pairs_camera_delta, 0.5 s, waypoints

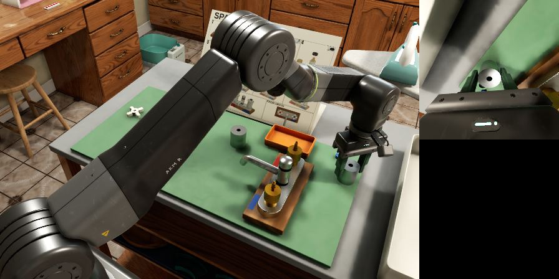R 360 77 920, 0 75 66, -97 17 -19, 50. Base. Camera 715, 0 -75 -66

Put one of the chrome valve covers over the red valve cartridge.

position x=+0 y=+1 z=+0 rotation rx=+0.0 ry=-0.1 rz=+0.1 grip=-15 | base forward=+0 left=+0 turn_left=+0.0
